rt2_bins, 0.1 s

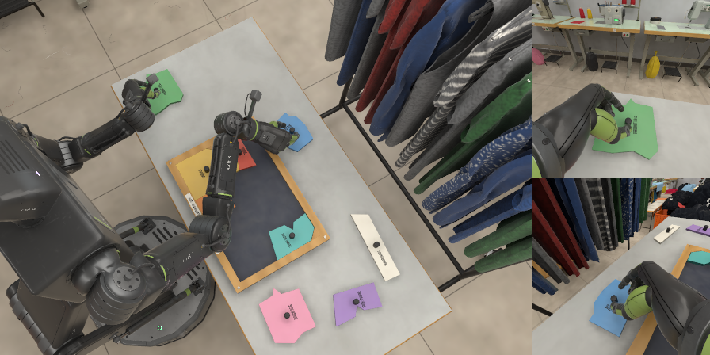R 650 -93 54, 65 11 -76, 17 -98 0, 17, tips 15 24 125, 15 69 126, 7 43 74, -10 40 66, -22 39 60. L 428 292 58, 58 15 -80, 25 -97 0, 17, tips 15 -24 124, 15 -69 125, 6 -43 74, -10 -40 66, -21 -39 59. Base. Camera 212 -477 1336, 21 24 -95, 74 -67 0

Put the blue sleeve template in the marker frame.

0 128 128 128 128 128 128 209 128 128 128 128 128 128 128 128 128 128 128 128 128 128 128 128 128 128 128 128 128 211 128 128 128 128 128 128 128 128 128 128 128 128 128 128 128 128 128 128
